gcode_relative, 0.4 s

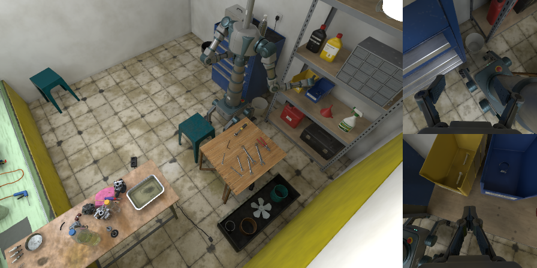R 432 -506 745, 51 24 -83, 26 -96 -12, 0. L 187 123 713, 40 -28 -87, -59 -80 -1, 96. Base. Camera -1325 -1045 2302, 34 42 -84, 77 -64 0

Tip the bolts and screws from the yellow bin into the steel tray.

T1 G91 G1 X56.4 Y18.7 Z-9.5 A-2.9 B2.6 C-11.2 S28.0
